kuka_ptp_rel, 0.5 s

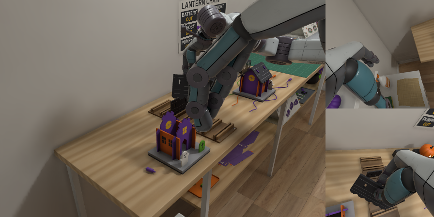R joints 97 39 -57 99 51 -114 105, 792 -203 255, 3 26 -96, 51 -83 -21, 0, tips 22 47 152, 29 67 154, 5 67 154. L joints 43 91 26 110 94 -97 21, 503 545 525, 0 0 -100, -100 0 0, 119, tips 21 14 152, 30 -130 154, 6 -130 154. Torso joints 471. Base. Camera 528 810 667, 31 -83 -47, -94 -34 -2

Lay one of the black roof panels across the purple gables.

R: PTP_REL {A1 6.62, A2 -4.15, A3 -6.37, A4 -5.71, A5 14.21, A6 -0.14, A7 24.36}
L: PTP_REL {A1 -0.07, A2 -0.04, A3 -0.07, A4 0.01, A5 -0.05, A6 0.05, A7 -0.01}
